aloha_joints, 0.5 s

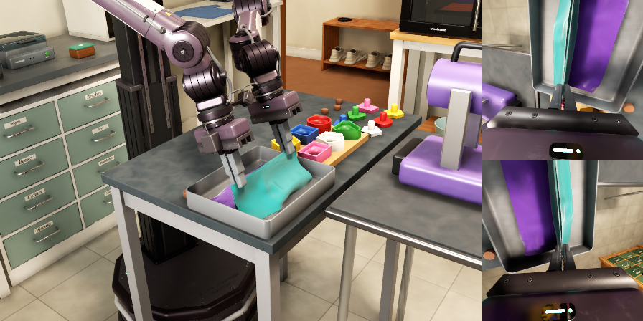R joints 75 30 -114 72 -38 -13 27, 590 -164 82, 33 9 -94, 91 24 34, 4. L joints 20 -3 -43 70 22 -75 -54, 547 5 83, 33 9 -94, -91 -24 -35, 4. Torso joints 906. Base. Camera 1307 -673 570, -72 52 -45, 60 80 -5
[0.352, -0.051, -0.753, 1.217, 0.381, -1.301, -0.938, 0.03, 1.305, 0.519, -1.992, 1.262, -0.666, -0.229, 0.470, 0.03, 0.906, 0.000, 0.000, 0.000]

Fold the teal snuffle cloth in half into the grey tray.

[0.302, 0.011, -0.930, 1.249, 0.498, -1.208, -0.868, 0.06, 1.255, 0.616, -2.069, 1.404, -0.453, -0.363, 0.437, 0.06, 0.906, 0.000, 0.000, 0.000]
